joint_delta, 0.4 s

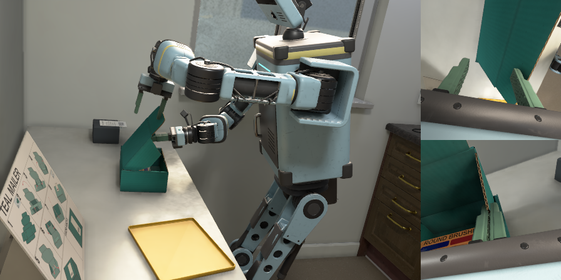R joints 32 34 -63 117 -45 -64 84, 475 -132 119, 98 5 -19, 4 -100 -5, 1. L joints 103 13 -85 90 79 -93 -10, 497 12 258, 19 1 -98, -98 -8 -19, 66. Torso joints 494. Base. Camera 479 1392 636, -14 -94 -31, -99 10 13

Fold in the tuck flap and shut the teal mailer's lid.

R499501501499495503506499 L461507495528505507523501 B500500500
